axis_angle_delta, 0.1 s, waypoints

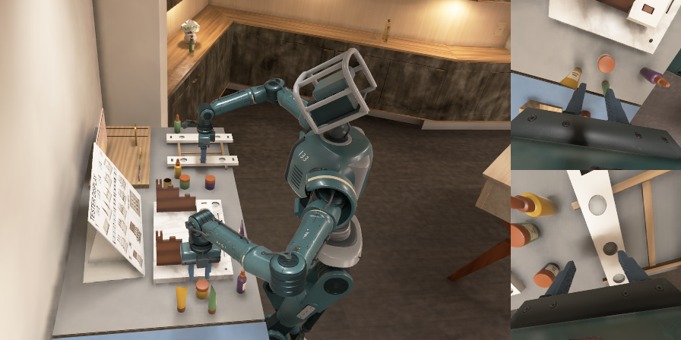R 508 -374 54, 0 0 -100, 16 -99 0, 78. L 385 346 112, 0 1 -100, -94 -33 0, 36. Base. Camera 231 1292 1188, 2 -82 -58, -99 -10 10

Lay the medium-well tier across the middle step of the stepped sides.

right position: 0.4 -1.8 -0.9; rotation: 0.00 -0.01 1.00 4.0
left position: 0.0 0.0 0.1; rotation: 0.30 -0.16 0.94 0.3
base: 0.0 0.0 0.0
